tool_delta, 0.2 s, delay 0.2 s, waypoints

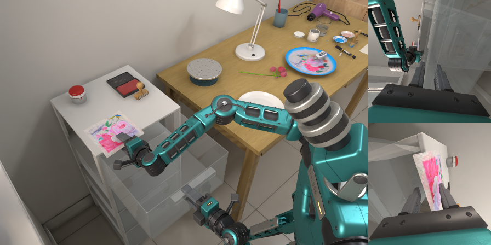R -224 832 702, -61 34 72, -22 -94 26, 47. L 9 852 503, -65 16 74, 10 99 -12, 27. Camera 1702, 0 72 69, 100 0 0

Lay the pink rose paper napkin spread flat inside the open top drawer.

R498505494500500500478 L501501500498501500474
